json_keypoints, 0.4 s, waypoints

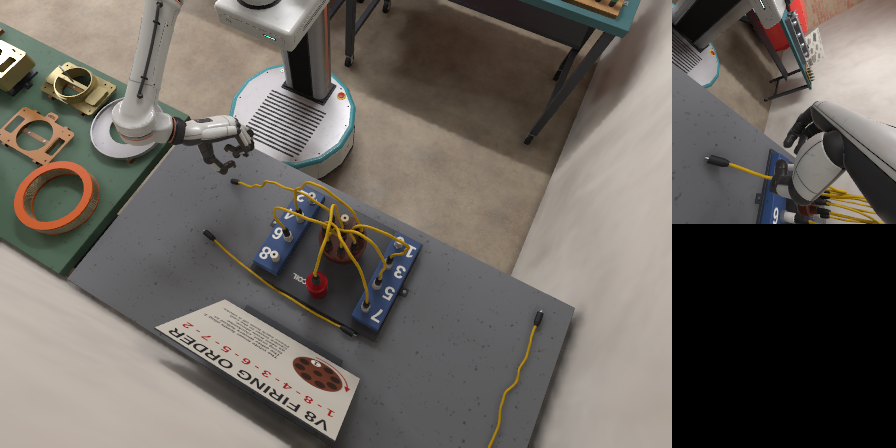R 636 297 145, 9 49 -86, -96 29 7, 13, tips 25 42 155, 24 91 157, 9 62 105, -14 57 94, -30 55 84. Base. Camera 1017 801 1129, -32 -18 -93, -47 88 -1
{"arm": {"points": [625.6, 238.0, 248.7, 652.2, 292.6, 143.9, 620.6, 302.1, 146.1], "thumb": [24.6, 42.4, 154.6], "index": [24.4, 91.5, 156.6], "middle": [9.2, 62.1, 105.2], "ring": [-13.9, 57.0, 94.0], "little": [-30.4, 55.4, 84.2]}, "base": [0.0, 0.0, 0.000]}

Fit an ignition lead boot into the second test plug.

{"arm": {"points": [647.4, 234.8, 182.8, 667.7, 259.0, 65.8, 634.3, 263.0, 65.7], "thumb": [23.8, 41.7, 154.6], "index": [24.1, 91.5, 156.5], "middle": [9.2, 62.1, 105.3], "ring": [-14.0, 56.9, 93.2], "little": [-30.1, 55.5, 84.2]}, "base": [0.3, 0.0, 0.000]}
